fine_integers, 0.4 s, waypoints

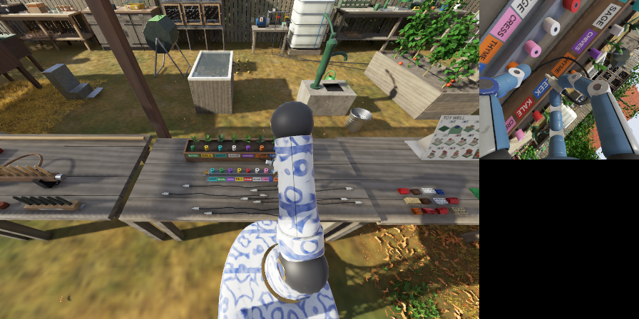R 551 -25 139, 70 30 -65, 60 24 76, 35, tips 0 -52 146, 13 -1 144, -11 -1 143. Base. Head 0 51. Camera 16 151 826, 63 0 -78, 0 -100 0
55140,-2530,13889,14001,20737,9697,3472,0,-5248,14643,1254,-74,14369,-1103,-51,14273,0,0,0,-48,8927

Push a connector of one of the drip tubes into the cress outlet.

55962,-1585,10474,13907,20802,9689,1969,0,-5255,14640,-696,-89,13391,752,-170,13262,23,1,0,-37,8926
